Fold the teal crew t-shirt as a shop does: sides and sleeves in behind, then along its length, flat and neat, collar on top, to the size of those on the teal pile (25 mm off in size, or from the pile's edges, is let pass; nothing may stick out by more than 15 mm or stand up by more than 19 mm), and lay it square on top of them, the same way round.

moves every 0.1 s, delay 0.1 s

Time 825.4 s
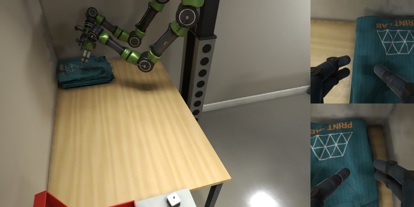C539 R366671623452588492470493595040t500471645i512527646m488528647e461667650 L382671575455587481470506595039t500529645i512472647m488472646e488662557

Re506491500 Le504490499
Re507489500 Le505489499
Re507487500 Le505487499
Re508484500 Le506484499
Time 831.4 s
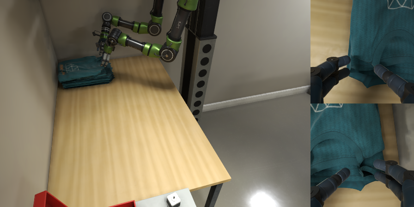C539 R395684629465593490470499595040t500471645i512527646m488528647e495645653 L410682586462592488470500595039t500529645i512472647m488472646e520643554

R490508491504500491500 L490503495502500493500
R492509493503501491500 L492502496502500493500
R493509494504501491500 L494501497502500493500
R495510495503500492500 L496500498503500493500
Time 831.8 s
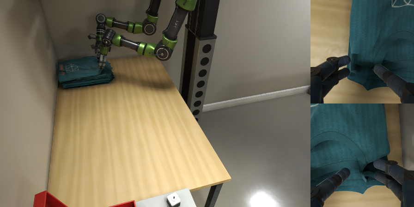C539 R392687626476597495470498596040t500471645i512527646m488528647e486643652 L406684584470595491470500595039t500529645i512472647m488472646e513641554

R496509496503500493500 L498500498502500494500
R498511498
R499512498501500498500
R500514499
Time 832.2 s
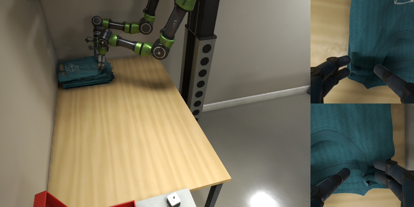C539 R391692625482598497470497595040t500471645i512527646m488528647e482641651 L405684584475597492470500595039t500529645i512472647m488472646e510639554

R500513499
R500513499
R500511499
R501507499
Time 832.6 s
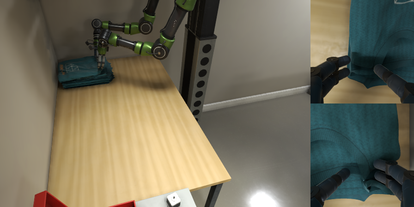C539 R390697625482598497470497595040t500471645i512527646m488528647e481641651 L406684584475596492470500595039t500529645i512472647m488472646e510639554

R503504500
R506502501
R509501501
R511500502
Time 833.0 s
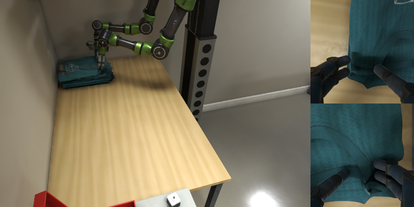C539 R391698625482598497470497595040t500471645i512527646m488528647e483642651 L405684584475596492470500595039t500529645i512472647m488472646e509639554

R512499502
R512499502
R511500501
R511500501
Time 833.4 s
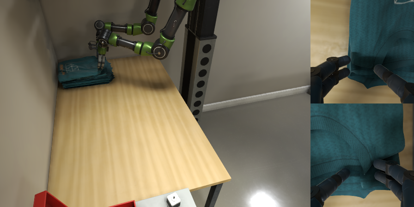C539 R395698626482598497470497595040t500471645i512527646m488528647e485642651 L406684584475596492470500595039t500529645i512472647m488472646e510639554

R511500501
R510499501
R510499501
R510500502
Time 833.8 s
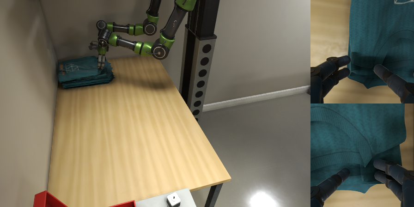C539 R398698627482598497470497595040t500471645i512527646m488528647e490644652 L406684584475596492470500595039t500529645i512472647m488472646e509639554

R510500502
R510499501
R510499501
R510499501
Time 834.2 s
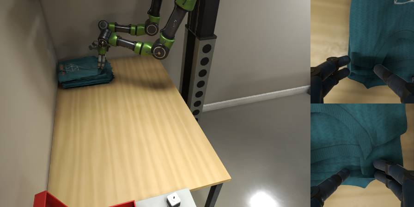C539 R401698627482598497470497595040t500471645i512527646m488528647e492644652 L406684584475596492470500595039t500529645i512472647m488472646e509639554

R509500501
R508499501
R507499501
R505499500
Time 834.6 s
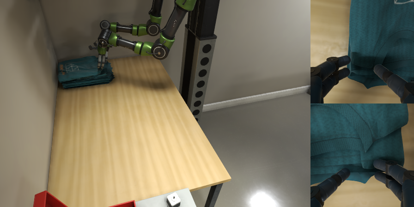C539 R404698628482598497470497595040t500471645i512527646m488528647e495645652 L406684584475596492470500595039t500529645i512472647m488472646e509639554

R504500500
hold
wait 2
R501498500t500502500i500498500m500498500 Lt500498500i500502500m500502500
R501496500t500504499i500497499m500496499 L500499500t500496499i500504499m500504499
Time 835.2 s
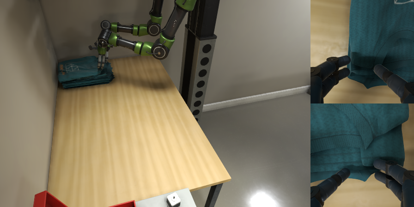C539 R405698628482598497470497595040t500471645i512527646m488528647e496645652 L406684584475596492470500595039t500529645i512472647m488472646e509639554

R501493500t500502500i500499500m500498500 L499500500501500499500t500498500i500502500m500502500
R500490500t500505499i500496499m500496499 L498501501t500494499i500505499m500505499
R499487500t500499500i500501500m500501500 L497501501501500498500t500501501i500500501m500499501
R497485500t500499501i500501501 L496502501500500498500m500499501
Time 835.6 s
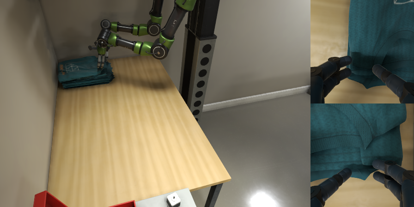C539 R405696628482598497470497595033t500475645i512525646m488525646e496645652 L405684584476597493470499595031t500524644i512476646m488476646e508639555

R496485500499500499500t500498501m500501501 L495502502500499497500
R495486501 L494502503i500499500
R492488501 L494502503500500498500
R490490500 L494502503499500498500
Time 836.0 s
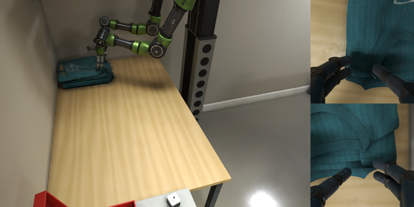C539 R403691628483598496470498595036t500473646i512526647m488526647e493644652 L403685585479597493469500595035t500527646i512474647m488474647e504637555

R486491499 L494502502500500498500
R484492499 L494503502500500498500
R481493499 L494504501501500498500
R481495499 L494505502501500498500
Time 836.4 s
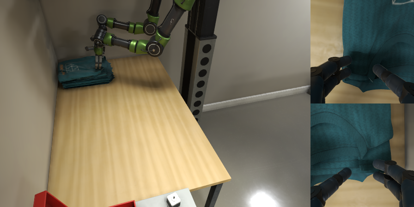C539 R398688628483599496470498595036t500473646i512526647m488526647e487643652 L400686586482598492470502595035t500527646i512474647m488474647e500635556

R481496498 L496506501501500498500
R482498498 L497506501
R481500498 L499506500
R481501498 L500506500
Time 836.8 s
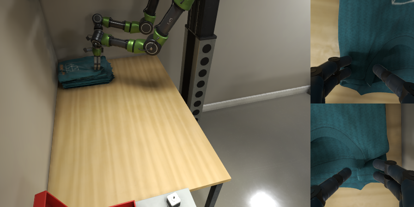C539 R390688628483599496470498595036t500473646i512526647m488526647e480641651 L398689587484598493470501595035t500527646i512474647m488474647e498634557

R481502497 L500507500500500500500
R483503497 L500507500
R486505498 L501507500
R489507499 L501507499
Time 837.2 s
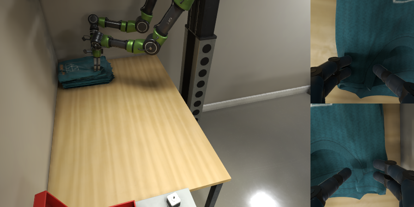C539 R383689627483599496470498595036t500473646i512526647m488526647e473638651 L398692587484599493470502595035t500527646i512474647m488474647e497633557

R493509499 L501507499
R496511499 L501507499
R498511499 L501506500
R499510499 L501504500
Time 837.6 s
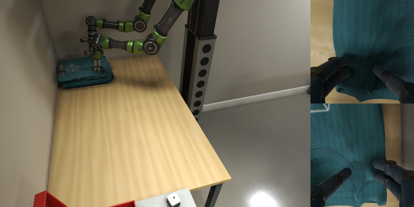C539 R381693627483599496470498595036t500473646i512526647m488526647e471637651 L398694587484598493470502595035t500527646i512474647m488474647e497633557

R500507499 L501503500
R501505499 L501502499
hold
hold
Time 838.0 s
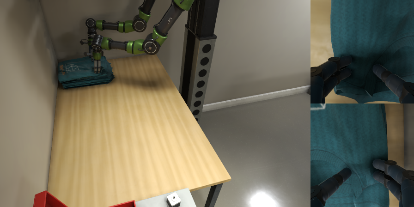C539 R380696627483599496470498595036t500473646i512526647m488526647e471637651 L397696587484598493470502595035t500527646i512474647m488474647e497633557

hold
R501501500 L502500500
R501502500 L502502500
R501504500 L502503500
R501503500 L501503499
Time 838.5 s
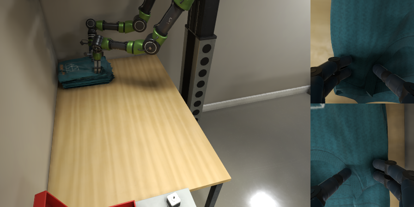C539 R380696627483598496470498595036t500473646i512526647m488526647e471637651 L398696587484598493470502595035t500527646i512474647m488474647e497633557

R501502499 L501502499
hold
R501500499
Lm500500499
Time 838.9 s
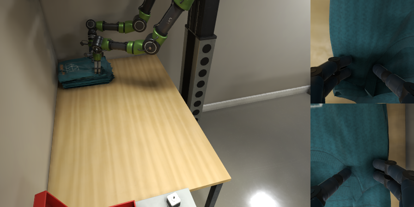C539 R380697627483598496470498595036t500473646i512526647m488526647e471637651 L398697587484598493470502595035t500527646i512474647m488474647e497633557

hold
hold
Rm500500499
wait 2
R502499500m500501500 L502499500
R503499500 Lm500500501
R504499500 L504500500
R506499500 L505500500
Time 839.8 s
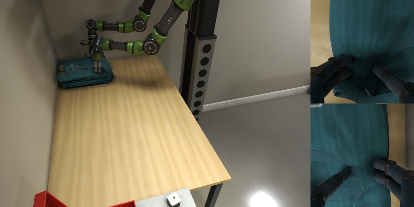C539 R380697627483598496470498595036t500473646i512526647m488526646e471637651 L398697587484598493470502595035t500527646i512474647m488474646e497633557

R507499501 L506500500
R509500501 L507499500500501500500
R509500501 L507499501
R510500501 L508500501
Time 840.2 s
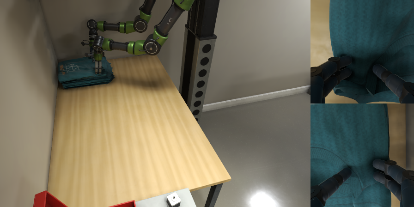C539 R382698627483598496470498595036t500473646i512526647m488526646e474638651 L399697587484598493470502595035t500527646i512474647m488474647e499634557

R509499501500499501500 L507500501
R509499501 L507500500
R508500501 L506499500
R507499500 L506499500
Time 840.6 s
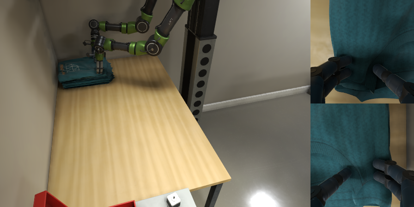C539 R385698628482598496469498595036t500473646i512526647m488526646e476639651 L401697588484598493471502596035t500527646i512474647m488474647e500635557

R505499500 L505499500
R504499500
hold
hold
